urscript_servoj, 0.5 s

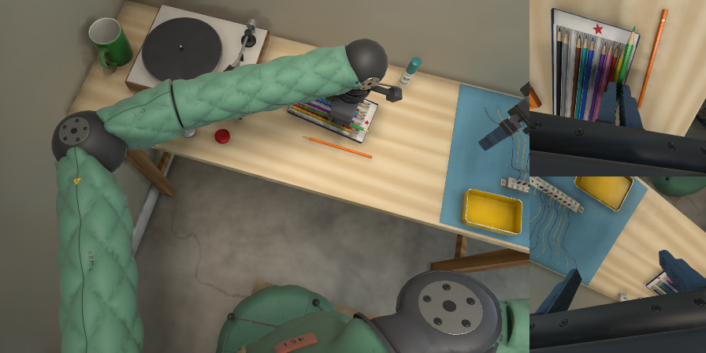R joints 56 136 -48 141 118 -81 12, 278 -567 231, 0 0 -100, 0 100 0, 110. L joints 88 -10 -88 95 88 -92 143, 503 -382 55, -1 0 -100, -61 79 0, 7. Torso joints 518. Camera 241 -36 833, 27 -15 -95, -48 -88 0
servoj([0.9791, 2.3703, -0.8384, 2.4630, 2.0516, -1.4222, 0.2115]) # right
rq_move(0) # right
servoj([1.5286, -0.1804, -1.5445, 1.6607, 1.5331, -1.6087, 2.4936]) # left
rq_move(240) # left
set_torso([0.518])

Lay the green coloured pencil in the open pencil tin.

servoj([0.9801, 2.3714, -0.8389, 2.4629, 2.0518, -1.4219, 0.2106]) # right
servoj([1.5197, -0.1984, -1.5535, 1.5517, 1.5135, -1.5942, 2.3748]) # left
rq_move(255) # left
